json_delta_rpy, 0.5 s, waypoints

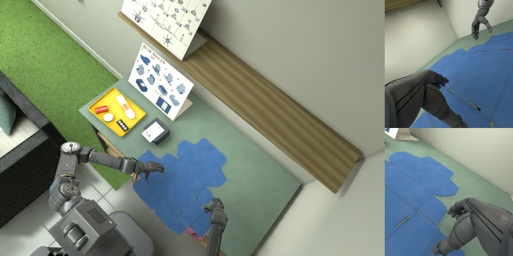R 537 -263 53, -19 22 -96, 98 7 -18, 67, tips 13 -2 105, 18 78 105, 3 78 105, -10 79 102, -24 80 89. L 452 80 45, 6 -27 -96, -89 41 -17, 81, tips 13 11 103, 18 -89 104, 3 -90 105, -11 -90 102, -24 -88 86. Base. Camera 186 -206 1505, 39 20 -90, 67 -73 12

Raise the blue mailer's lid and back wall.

{"right": {"position": {"x": 38.2, "y": -3.0, "z": 9.1}, "rotation": {"roll": 14.2, "pitch": 11.8, "yaw": -16.1}, "grip": 0.82, "thumb": {"thumb_x": 0.0, "thumb_y": 1.6, "thumb_z": -0.1}, "index": {"index_x": 0.0, "index_y": 0.3, "index_z": 0.0}, "middle": {"middle_x": 0.0, "middle_y": -0.2, "middle_z": 0.0}, "ring": {"ring_x": 0.0, "ring_y": -0.4, "ring_z": 0.0}, "little": {"little_x": 0.0, "little_y": 0.1, "little_z": 0.0}}, "left": {"position": {"x": -41.0, "y": -73.4, "z": -14.0}, "rotation": {"roll": -13.6, "pitch": -5.1, "yaw": 3.0}, "thumb": {"thumb_x": 0.0, "thumb_y": -0.4, "thumb_z": 0.1}, "index": {"index_x": 0.1, "index_y": 0.3, "index_z": 0.1}, "middle": {"middle_x": -0.1, "middle_y": 0.5, "middle_z": 0.0}}, "base": {"forward": 0.1, "left": -0.1, "turn_left": 0.0}}
